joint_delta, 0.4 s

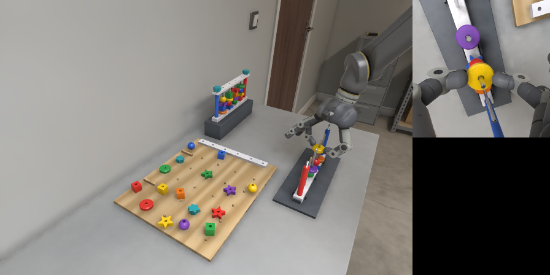R joints 51 31 12 115 4 37 -38, 481 -287 110, 20 13 -97, 90 -42 13, 31, tips 0 -29 158, 30 100 174, 0 25 160, -30 101 174. Torso joints 779. Base. Camera 469 536 595, 40 -76 -52, -88 -47 1

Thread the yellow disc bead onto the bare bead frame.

R501540501501515451502485t500502499i500500500m500495497r500500500 B500500500
